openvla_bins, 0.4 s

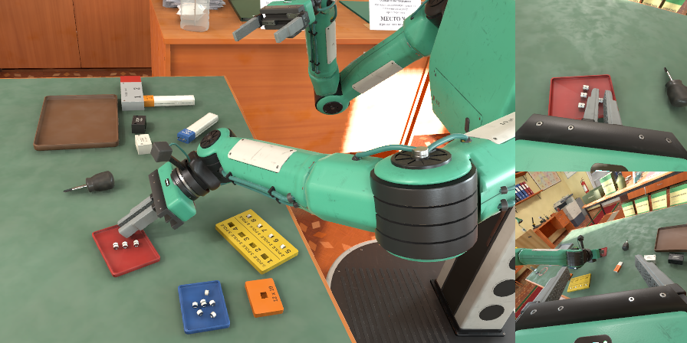R 2 -280 936, -64 59 -48, -71 -22 67, 110. L -223 94 782, -81 58 10, -31 -57 76, 9. Camera 568, 10 -82 -57

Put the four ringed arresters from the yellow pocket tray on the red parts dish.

128 128 128 128 128 128 255 128 129 128 128 128 128 56
